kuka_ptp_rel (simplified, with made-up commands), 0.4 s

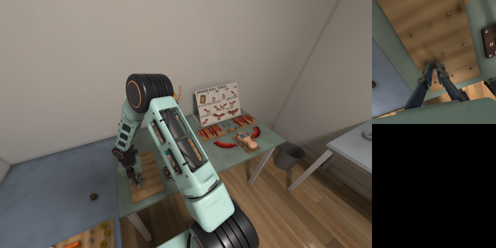R joints -8 50 19 108 -32 28 59, 452 185 27, -1 0 -100, -15 -99 0, 13. Torso joints 360. Base. Camera -3 100 766, 70 -32 -64, -41 -91 0

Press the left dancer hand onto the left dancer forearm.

PTP_REL {A1 0.26, A2 -0.70, A3 0.31, A4 0.31, A5 0.29, A6 0.40, A7 -0.23}
GRIP(0.1)
